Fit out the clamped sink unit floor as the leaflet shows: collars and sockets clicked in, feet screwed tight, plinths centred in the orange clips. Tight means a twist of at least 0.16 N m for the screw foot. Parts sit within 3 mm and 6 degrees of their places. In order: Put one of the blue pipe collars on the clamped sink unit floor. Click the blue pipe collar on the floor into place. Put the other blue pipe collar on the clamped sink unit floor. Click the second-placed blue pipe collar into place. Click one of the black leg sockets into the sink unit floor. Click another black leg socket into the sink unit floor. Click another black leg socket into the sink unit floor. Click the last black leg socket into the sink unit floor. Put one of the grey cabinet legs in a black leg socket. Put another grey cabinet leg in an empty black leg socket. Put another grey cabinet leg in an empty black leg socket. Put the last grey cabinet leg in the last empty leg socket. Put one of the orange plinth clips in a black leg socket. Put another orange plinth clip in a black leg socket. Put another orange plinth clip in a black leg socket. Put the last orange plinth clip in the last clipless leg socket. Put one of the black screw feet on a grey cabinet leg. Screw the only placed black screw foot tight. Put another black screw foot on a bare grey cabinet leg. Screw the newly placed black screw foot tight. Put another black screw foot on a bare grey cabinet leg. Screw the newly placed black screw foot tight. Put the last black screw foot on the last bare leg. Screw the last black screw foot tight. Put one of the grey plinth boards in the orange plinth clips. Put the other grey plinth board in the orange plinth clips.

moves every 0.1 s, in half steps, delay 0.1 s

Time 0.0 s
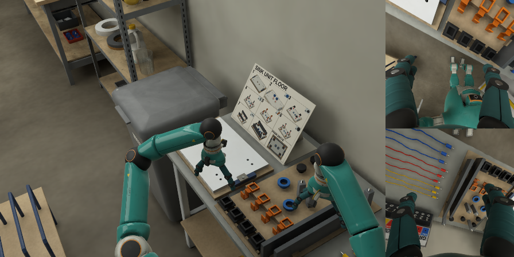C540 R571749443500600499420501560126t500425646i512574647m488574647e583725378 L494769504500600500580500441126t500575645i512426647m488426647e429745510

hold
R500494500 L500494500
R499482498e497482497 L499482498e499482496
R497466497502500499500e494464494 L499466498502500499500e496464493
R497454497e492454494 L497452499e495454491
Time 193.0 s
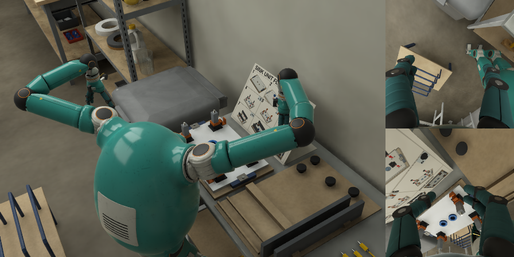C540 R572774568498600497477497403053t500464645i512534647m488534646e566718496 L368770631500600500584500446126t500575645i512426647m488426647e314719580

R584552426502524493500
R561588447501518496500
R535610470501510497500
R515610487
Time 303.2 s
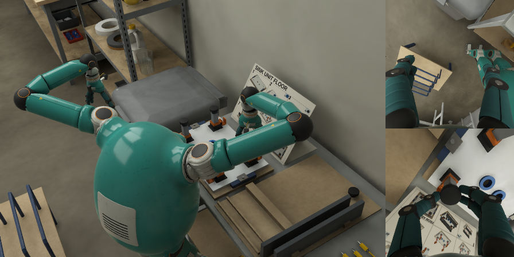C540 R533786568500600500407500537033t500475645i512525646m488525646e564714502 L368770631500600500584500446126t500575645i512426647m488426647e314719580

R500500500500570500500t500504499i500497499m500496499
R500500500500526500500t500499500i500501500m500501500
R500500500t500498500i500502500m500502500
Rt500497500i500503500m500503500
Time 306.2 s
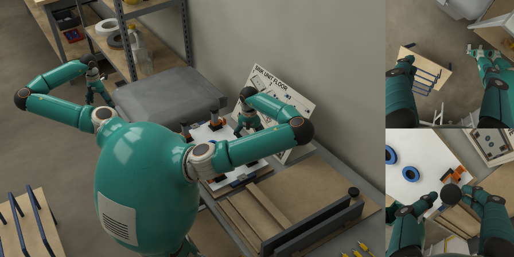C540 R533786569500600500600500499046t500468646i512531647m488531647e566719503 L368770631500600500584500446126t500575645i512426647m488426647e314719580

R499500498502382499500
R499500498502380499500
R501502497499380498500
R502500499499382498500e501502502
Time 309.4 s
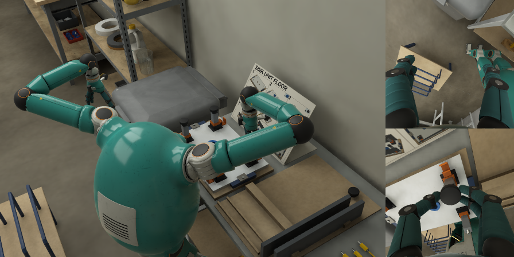C540 R533787569500600499506499400033t500475645i512525646m488525646e565717503 L368770631500600500584500446126t500575645i512426647m488426647e314719580

R500500500500620500500
R500500500500620500500
R502500499500618500500e496488499
R502500499500618500500
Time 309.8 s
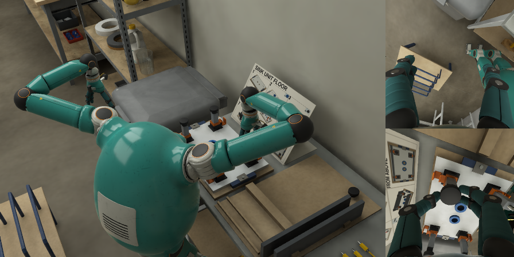C540 R533787569500600500426500432033t500475645i512525646m488525646e565716502 L368770631500600500584500446126t500575645i512426647m488426647e314719580

R500500500501620502500
R499500498501620502500
R499500498500620500500
R499500498500620500500e496488499
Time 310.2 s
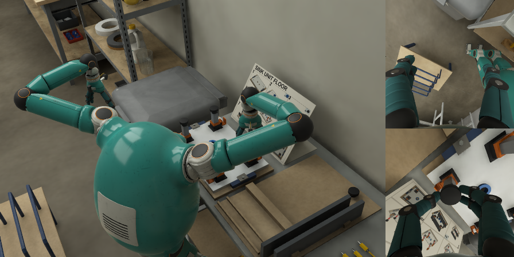C540 R533787568500600500401500515033t500475645i512525646m488525646e564714502 L368770631500600500584500446126t500575645i512426647m488426647e314719580

R500500500501610502500t500512496i500491498m500491498
R500500500501570502500t500504499i500497499m500497499
R500500500t500499500i500501500m500501500
Rt500498500i500502500m500502500
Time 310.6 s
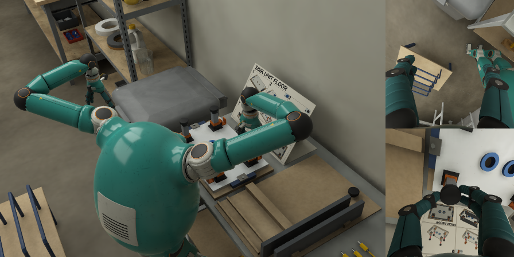C540 R533787568500600500430500571034t500474646i512525646m488526647e564713502 L368770631500600500584500446126t500575645i512426647m488426647e314719581

Rt500497500i500503500m500503500
Rt500496500i500504500m500504500
Rt500495500i500505500
Ri500503500
Rt500498500
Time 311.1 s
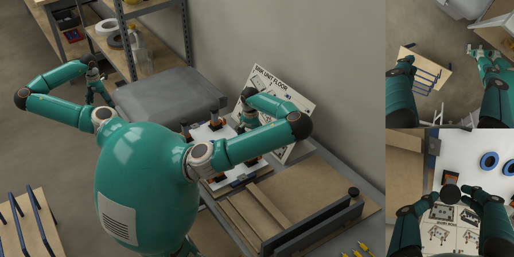C540 R533787568500600500430500571045t500469646i512530647m488531647e564713502 L368770631500600500584500446126t500575645i512426647m488426647e314719580

hold
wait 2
R500500500500452500500
R501500502499402498500
R501500502499382498500e501502504
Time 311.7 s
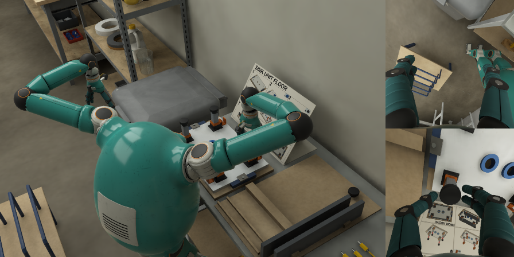C540 R533787568500600500421499561046t500468646i512531647m488531647e564713502 L368770631500600500584500446126t500575645i512426647m488426647e314719580

R501500502499382498500
R500500500500382500500
R500500500500380500500
R501500502500380500500e501502502
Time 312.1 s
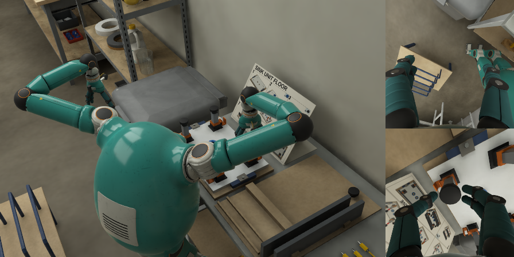C540 R533787569500600500403500478046t500468646i512531647m488531647e565714502 L368770631500600500584500446126t500575645i512426647m488426647e314719580

R499500503501382497500
R499498503501382497500
R498502501500380500500
R500500500500380500500
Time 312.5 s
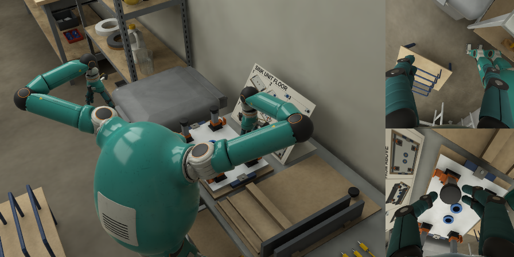C540 R533787569500600500456500410046t500468646i512531647m488531647e565716503 L368770631500600500584500446126t500575645i512426647m488426647e314719581

R500500500500382500500e502504499
R497500499501382497500
R497500499501382497500
R497500499500382500500e502506499
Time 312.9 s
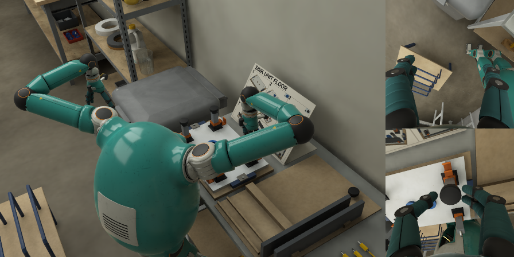C540 R533787569500600500543500410046t500468646i512531647m488531647e565717503 L368770631500600500584500446126t500575645i512426647m488426647e314719580

R499500498500380500500
R499500498500380500500e500502500
R499500498499382498500
R500500500502382499500
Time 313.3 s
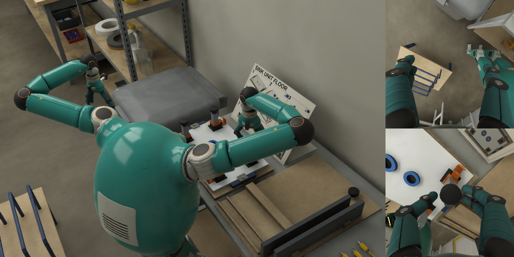C540 R533787569500600500597500476046t500468646i512531647m488531647e566719502 L368770631500600500584500446126t500575645i512426647m488426647e314719580

R499500498500380500500
R501500497499380498500e500500500
R502500499499382498500
R502500499500382500500
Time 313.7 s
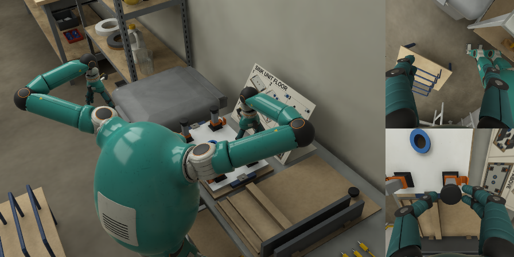C540 R533787568500600500579500561046t500468646i512531647m488531647e566720502 L368770631500600500584500446126t500575645i512426647m488426647e314719580

R502502499500382500500
R502500499502380499500e501506497
R500500500500388500500t500504500i500496500m500496500
R500500500500430500500t500505500i500495500m500495500
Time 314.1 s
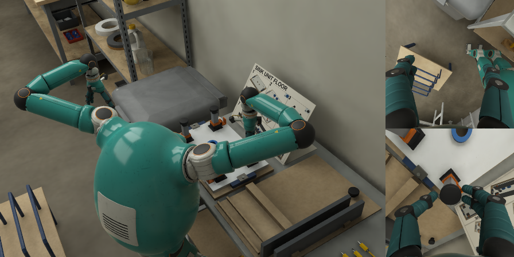C540 R533787568500600500503500600046t500468646i512531647m488531647e567722502 L368770631500600500584500446126t500575645i512426647m488426647e314719580

Rt500505500i500495500m500495500
R500500500500496500500t500505500i500495500m500495500
Rt500505500i500495500m500495500
Rt500501500i500499500m500499500
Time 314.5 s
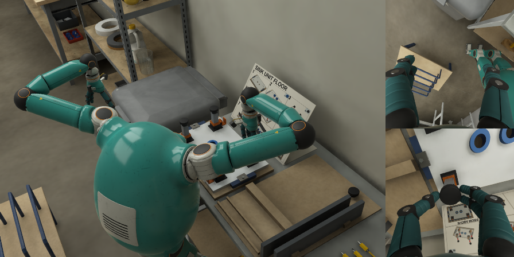C540 R533787568500600500472500596036t500473646i512526647m488526647e567722502 L368770631500600500584500446126t500575645i512426647m488426647e314719580

Rt500511497i500493498m500492498
Rt500520492i500486495m500485495
R500500500500508500500t500524490i500483494m500482494
R500500500500548500500t500521492
R500500500500588500500t500521492i500483495m500481494e497490499
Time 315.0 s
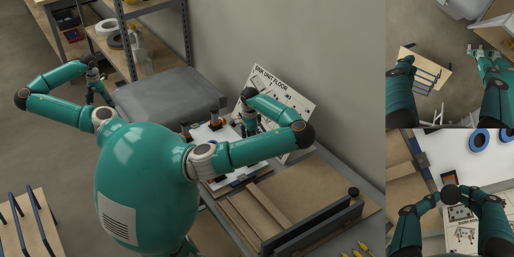C540 R533787568500600500479500598032t500476645i512524646m488525647e567722502 L368770631500600500584500446126t500575645i512426647m488426647e314719580

R498500501500608500500
R498500501500612500500
R498500501499612503500
R500500500499612503500e496488501
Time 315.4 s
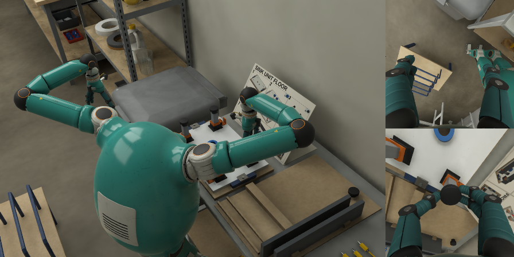C540 R533787568500600500555500584032t500475645i512524646m488525647e567721502 L368770631500600500584500446126t500575645i512426647m488426647e314719580

R500500500500612500500
R498498501500612500500
R499500503501612502500
R501500502501612502500m500482494
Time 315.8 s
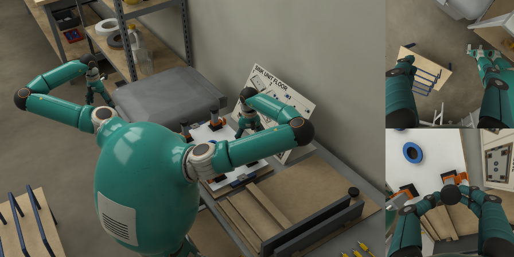C540 R533787569500600500600500505032t500475645i512524646m488525647e566719502 L368770631500600500584500446126t500575645i512426647m488426647e314719580

R501500502499612503500e498492501
R500500500499612503500
R500500500500612500500
R500500500500612500500e496490501
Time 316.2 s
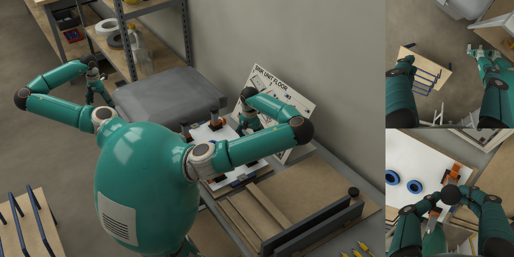C540 R533787569500600500577500437032t500475645i512524646m488525646e566718503 L368770631500600500584500446126t500575645i512426647m488426647e314719580

R501500502501612502500
R501500502501612502500
R501500502501612502500
R502500499500612500500e497492499
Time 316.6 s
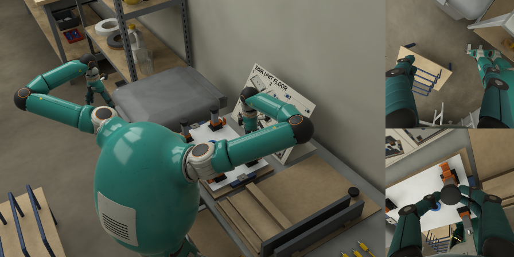C540 R533787569500600500494500400032t500475645i512524646m488525646e565717503 L368770631500600500584500446126t500575645i512426647m488426647e314719580

R502500499500614500500
R500500500500614500500
R502500499501612502500
R502500499501604502500e497490497
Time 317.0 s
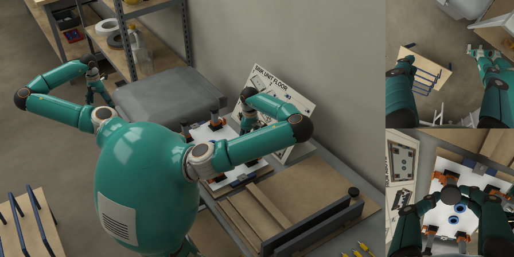C540 R533787569500600500428500430032t500475645i512524646m488525646e565716503 L368770631500600500584500446126t500575645i512426647m488426647e314719581

R502500499500566500500
hold
R500498500
R500498500500500500500
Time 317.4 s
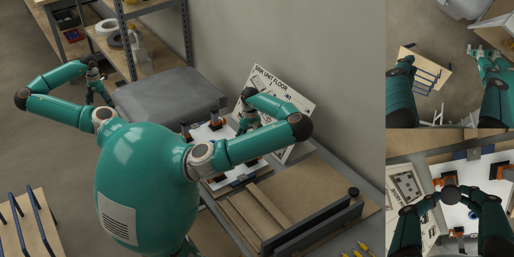C540 R533787569500600500407500463032t500475645i512524646m488525646e565714502 L368770631500600500584500446126t500575645i512426647m488426647e314719580

R500498500500504500500
R500500500500524500500
R500500500500540500500
R500500500500532500500
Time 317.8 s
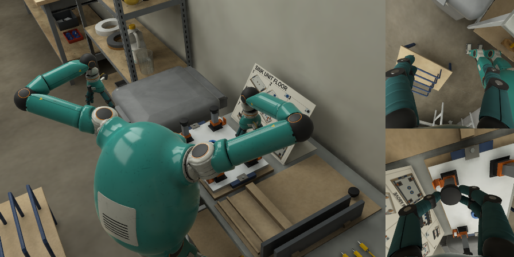C540 R533787568500600500403500474032t500475645i512524646m488525646e565714502 L368770631500600500584500446126t500575645i512426647m488426647e314719580

hold
hold
hold
R500498500500516500500
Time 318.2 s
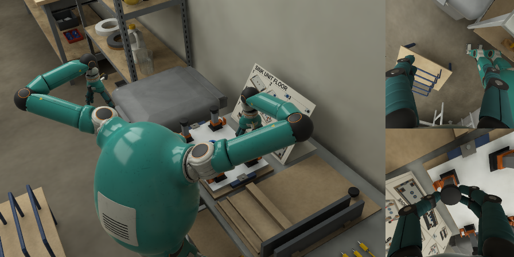C540 R533787568500600500401500483032t500475645i512524646m488525646e565714502 L368770631500600500584500446126t500575645i512426647m488426647e314719580

R500498500500528500500
R500500500500520500500
hold
hold
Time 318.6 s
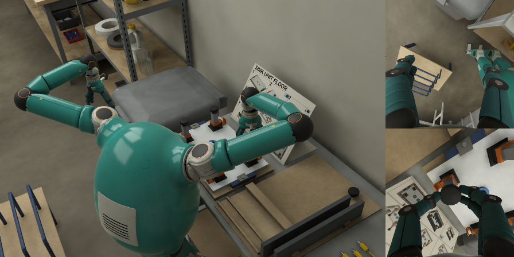C540 R533787568500600500400500495032t500475645i512524646m488525647e565714502 L368770631500600500584500446126t500575645i512426647m488426647e314719580

Rt500516495i500488497m500486496
Rt500505499i500496499m500495499
Rt500499500i500501500m500501500
Rt500498500i500502500m500502500
Rt500497500i500503500m500503500
Rt500497500i500504500m500504500
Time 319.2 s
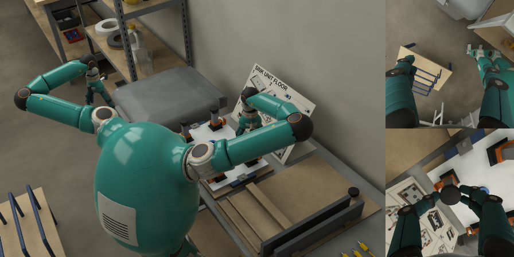C540 R533787568500600500400500495037t500473645i512526646m488527647e565714502 L368770631500600500584500446126t500575645i512426647m488426647e314719580

R500500500500502500500t500493500i500508500m500507500
Ri500506500m500505500
hold
hold
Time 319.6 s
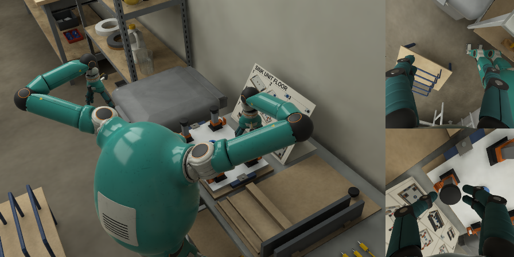C540 R533787568500600500400500496050t500466645i512533646m488533647e565714502 L368770631500600500584500446126t500575645i512426647m488426647e314719580

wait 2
R500486500
R502470499
R515450493502492499500
R534442481500484500500t500498500i500502500m500502500
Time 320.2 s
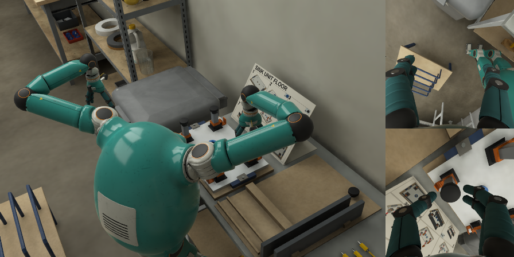C540 R533784568500600500400500496050t500466645i512533646m488533647e564713501 L368770631500600500584500446126t500575645i512426647m488426647e314719580

R568466464500470500500
R597500449499456498500m500501500e497512421
R614522442499450498500
R614526442499448498500
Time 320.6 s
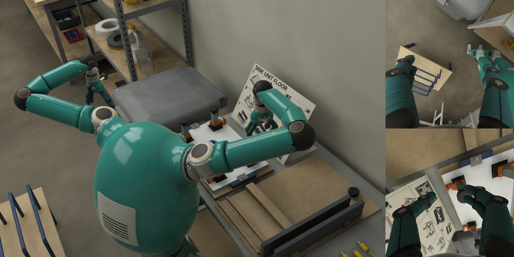C540 R550777560500600500404500470054t500464645i512535646m488535647e563715484 L368770631500600500584500446126t500575645i512426647m488426647e314719580

R612530442497448499500
R612528442499448498500
R614528442499448498500
R613528440499448498500
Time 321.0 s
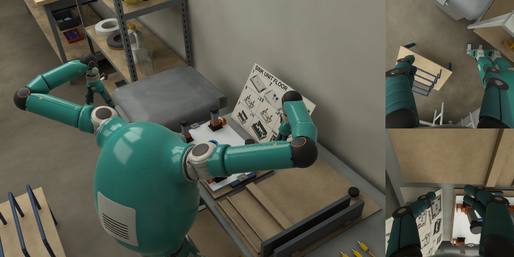C540 R572783549499600499420499440054t500464645i512535646m488535647e562718475 L368770631500600500584500446126t500575645i512426647m488426647e314719581

R612528442499448498500
R612528442499448498500
R612528442499446498500
R612528442499446498500
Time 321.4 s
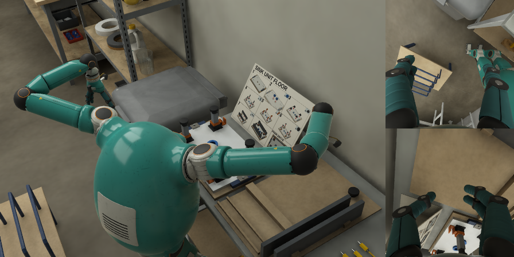C540 R597789536499600499448499415054t500464645i512535646m488535647e561720472 L368770631500600500584500446126t500575645i512426647m488426647e314719580

R612528442499448496500e511510530
R607530446499450496500e516512539
R588542458499460498500
R561556473499470498500
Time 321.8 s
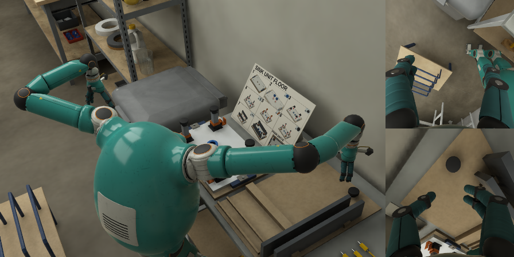C540 R621795523500600499484499401054t500464645i512535646m488535647e564723477 L368770631500600500584500446126t500575645i512426647m488426647e314719580

R534548487501484497500
R511534496501494497500
R502518499499498498500
hold
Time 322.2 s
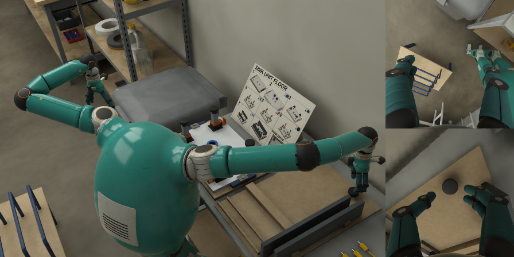C540 R629806519500600499498499400054t500464645i512535646m488535647e567728483 L368770631500600500584500446126t500575645i512426647m488426647e314719580

hold
hold
hold
R498508501
R498520501
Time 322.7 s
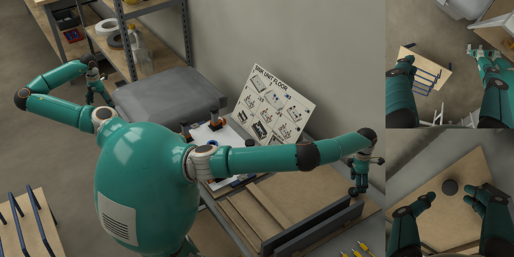C540 R629806519501600498498498400054t500464645i512535646m488535647e567728483 L368770631500600500584500446126t500575645i512426647m488426647e314719580

R498534501
R500540500
R500536500
R500524500
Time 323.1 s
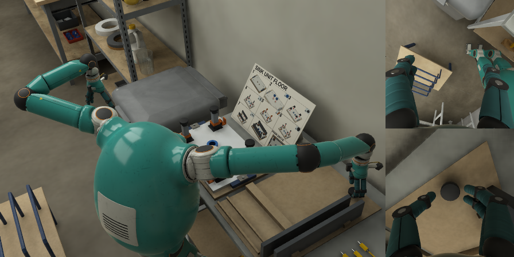C540 R629814519501600498498498400054t500464645i512535646m488535647e567731484 L368770631500600500584500446126t500575645i512426647m488426647e314719580

R500512500
hold
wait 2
Rt500508500i500492500m500491500
Rt500512500i500488500m500488500
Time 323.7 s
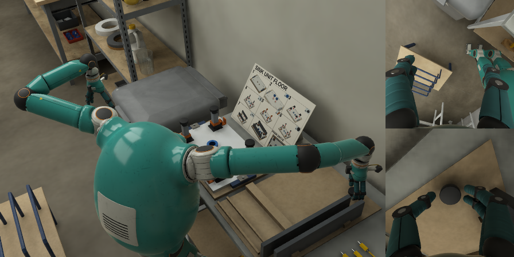C540 R629816519501600498498498400053t500464645i512535646m488534647e568732485 L368770631500600500584500446126t500575645i512426647m488426647e314719580

Rt500512500i500488500m500488500
Rt500503500i500498500m500498500
Rt500508498i500496499m500494498
Rt500515495i500490497m500488496
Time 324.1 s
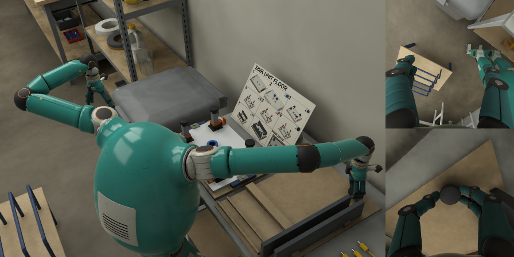C540 R629816519501600498498498400036t500473646i512526647m488526647e568732485 L368770631500600500584500446126t500575645i512426647m488426647e314719580

Rt500519493i500486496m500485495
hold
Rt500519493i500485496m500483495
hold
